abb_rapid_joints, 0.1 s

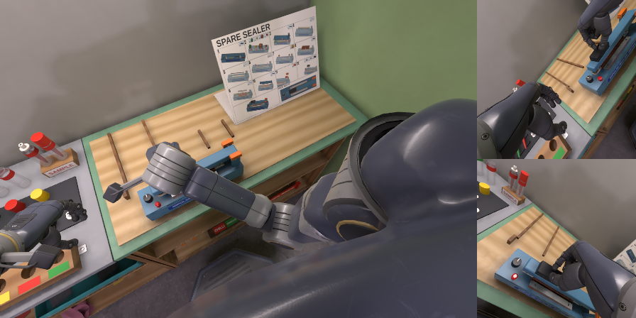R joints -27 15 -18 113 -21 -98 36, 404 2 158, 2 2 -100, 100 2 2, 0, tips 15 38 124, 16 58 125, 6 44 75, -10 40 66, -21 39 60. L joints 92 68 -101 132 54 -62 21, 360 224 186, 0 -1 -100, -93 38 0, 38, tips 15 -21 124, 24 -74 125, 6 -73 125, -10 -40 66, -21 -39 59. Torso joints 617. Base. Head -30 60. Camera 86 -32 682, 44 -25 -86, -50 -87 0
T_ROB_R: MoveAbsJ [-27.1,15.5,-17.6,112.9,-20.6,-97.8,36.4], vmax, fine, tool0;
T_ROB_R: g_MoveTo 0.0;
T_ROB_R: Set_thumb [15.0,37.9,123.9];
T_ROB_R: Set_index [16.1,58.3,125.4];
T_ROB_R: Set_middle [6.1,43.7,74.5];
T_ROB_R: Set_ring [-10.1,40.2,66.2];
T_ROB_R: Set_little [-21.4,39.1,59.9];
T_ROB_L: MoveAbsJ [92.3,68.3,-101.2,132.3,54.1,-61.5,21.2], vmax, fine, tool0;
T_ROB_L: g_MoveTo 37.9;
T_ROB_L: Set_thumb [15.3,-20.6,124.1];
T_ROB_L: Set_index [24.1,-73.7,125.5];
T_ROB_L: Set_middle [6.0,-73.4,125.2];
T_ROB_L: Set_ring [-9.7,-39.9,66.2];
T_ROB_L: Set_little [-21.4,-39.1,59.4];
Set_torso [616.9];
Set_base [0.0,0.0,0.0];
Set_head [-30.0,59.9];

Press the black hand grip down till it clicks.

T_ROB_R: MoveAbsJ [-27.3,17.4,-17.5,112.3,-20.2,-100.5,35.6], vmax, fine, tool0;
T_ROB_R: Set_thumb [16.0,46.3,121.4];
T_ROB_R: Set_index [17.1,48.7,122.3];
T_ROB_R: Set_middle [6.1,43.7,71.5];
T_ROB_R: Set_ring [-10.1,40.2,63.2];
T_ROB_R: Set_little [-20.4,39.1,56.9];
T_ROB_L: MoveAbsJ [92.2,68.5,-100.8,132.5,54.5,-61.7,21.3], vmax, fine, tool0;
T_ROB_L: g_MoveTo 37.7;
T_ROB_L: Set_thumb [15.4,-20.4,124.1];
T_ROB_L: Set_middle [6.0,-73.0,125.2];
T_ROB_L: Set_ring [-9.8,-40.0,65.5];
T_ROB_L: Set_little [-21.5,-39.3,58.9];
Set_torso [616.0];
Set_base [-0.1,-0.1,0.0];
